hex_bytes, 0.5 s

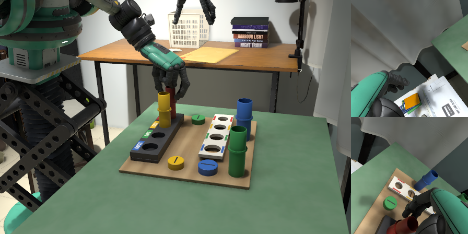R -21 279 802, 0 100 2, 94 1 -33, 29, tips 15 23 124, 24 66 126, 6 67 125, -10 43 57, -22 42 52. L 53 138 1107, 0 100 0, -96 0 26, 96, tips 15 12 123, 21 -106 124, 4 -106 125, -13 -107 122, -28 -104 102. Camera 378, -1 40 92, 100 3 0

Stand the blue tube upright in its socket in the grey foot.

8088056228038007B26E97FF7A98017F188580180187F8018027EB8527FF7F582D800800800800800800000800800800800800800800800800800800800800800800
